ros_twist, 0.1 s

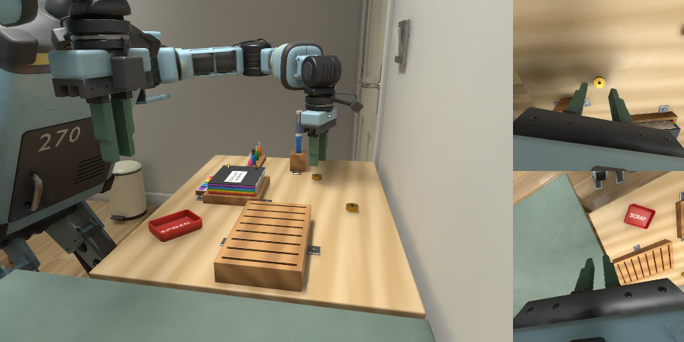R 414 -197 199, 0 1 -100, -2 100 1, 17. L 550 303 56, 1 0 -100, -14 -99 0, 40. Base. Camera 755 -526 320, -39 86 -33, 91 40 -2

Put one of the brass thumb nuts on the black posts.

right_twist: {linear: {x: 0.000, y: 0.000, z: 0.000}, angular: {x: 0.00, y: 0.00, z: 0.00}}
right_gripper: {position: 0.017}
left_twist: {linear: {x: 0.000, y: 0.000, z: 0.000}, angular: {x: 0.00, y: 0.00, z: 0.00}}
left_gripper: {position: 0.040}
cmd_vel: {linear: {x: 0.000, y: 0.000}, angular: {z: 0.00}}
